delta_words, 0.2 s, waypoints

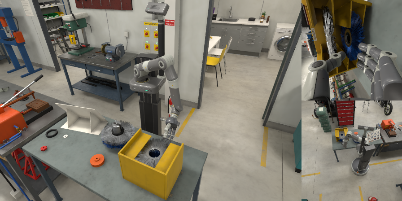R 73 1055 1069, -39 47 -79, 21 88 42, 32, tips 0 -29 176, 30 27 178, 0 26 178, -30 27 178. Base. Camera 1192, -2 55 84, 100 4 0

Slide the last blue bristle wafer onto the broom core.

R left 4 down 18 near 5 tipnear 1 tipleft 1 open 1t500500500i500500500m500499499r500500500 B500500500
